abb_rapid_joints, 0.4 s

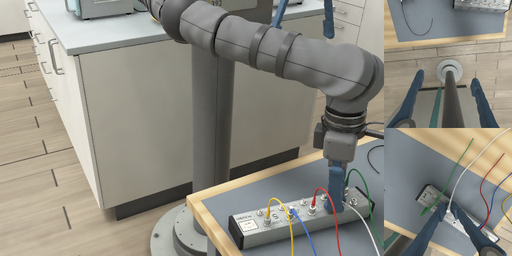R joints 86 12 -94 42 -117 95 -37, 723 -134 55, 7 6 -100, 62 -78 0, 10. L joints 113 19 -92 106 -102 109 -142, 416 2 262, 0 0 -100, -24 -97 0, 124. Camera 1103 -607 546, -77 37 -52, 43 90 -1
T_ROB_R: MoveAbsJ [86.2,12.0,-93.8,42.0,-116.7,94.8,-36.9], vmax, fine, tool0;
T_ROB_R: g_MoveTo 10.1;
T_ROB_L: MoveAbsJ [113.0,19.3,-91.8,106.5,-102.4,108.7,-142.0], vmax, fine, tool0;
T_ROB_L: g_MoveTo 124.0;

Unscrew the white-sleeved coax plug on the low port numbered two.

T_ROB_R: MoveAbsJ [86.3,11.9,-93.9,41.8,-116.5,94.8,-38.7], vmax, fine, tool0;
T_ROB_R: g_MoveTo 20.3;
